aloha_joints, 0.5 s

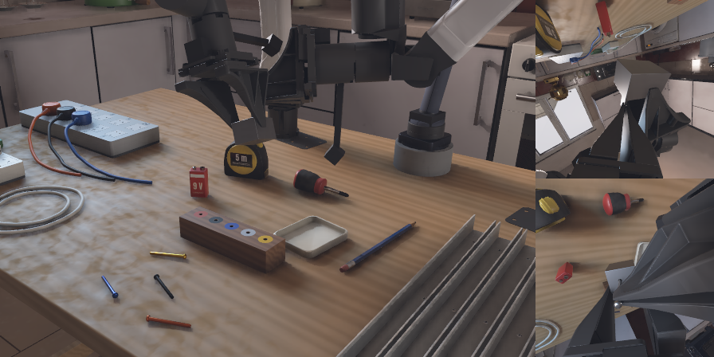R joints 28 11 92 61 71 12, 337 -81 135, 9 42 -90, -34 87 37, 40. L joints 66 3 136 -45 109 -24, 312 -98 163, 67 -74 -7, 69 59 42, 3. Camera 834 503 377, -62 -68 -39, -74 67 0
[1.159, 0.057, 2.379, -0.791, 1.900, -0.412, 0.04, 0.484, 0.186, 1.605, 1.056, 1.233, 0.207, 0.53]

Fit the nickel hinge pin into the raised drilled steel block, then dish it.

[1.156, 0.065, 2.389, -0.780, 1.916, -0.411, 0.00, 0.484, 0.186, 1.605, 1.054, 1.228, 0.209, 0.39]
